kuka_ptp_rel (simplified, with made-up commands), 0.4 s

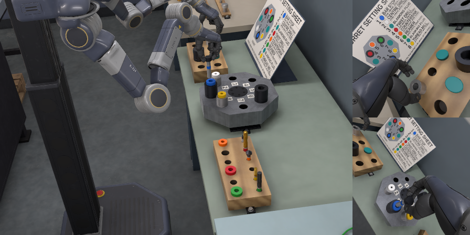R joints 10 40 -51 104 19 -93 25, 474 10 1024, 0 0 -100, 90 43 0, 19, tips 16 28 124, 24 62 125, 6 63 125, -10 43 56, -22 42 51. L joints 55 46 -29 53 53 -75 -59, 543 476 899, 0 -1 -100, -91 42 0, 53, tips 15 -13 125, 23 -81 126, 6 -81 126, -10 -40 66, -21 -39 60. Torso joints 662. Base. Camera 302 -1462 1820, 2 81 -58, 99 -8 -9

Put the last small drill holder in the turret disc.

R: PTP_REL {A1 -0.19, A2 0.08, A3 -0.02, A4 -0.10, A5 -0.07, A6 0.00, A7 0.14}
R: GRIP(4.6)
L: PTP_REL {A1 -0.62, A2 -0.35, A3 0.74, A4 -5.74, A5 0.79, A6 3.62, A7 -4.77}
L: GRIP(52.8)
